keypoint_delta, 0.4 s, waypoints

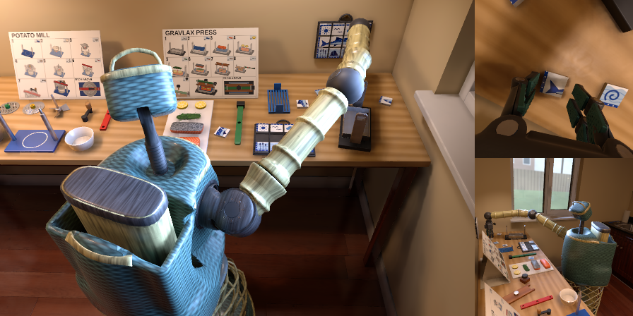R 470 944 1431, 0 100 0, -97 0 -24, 62. Base. Camera 997, -3 71 70, 100 4 0

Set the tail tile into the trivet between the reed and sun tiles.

R500531501501501499501500499
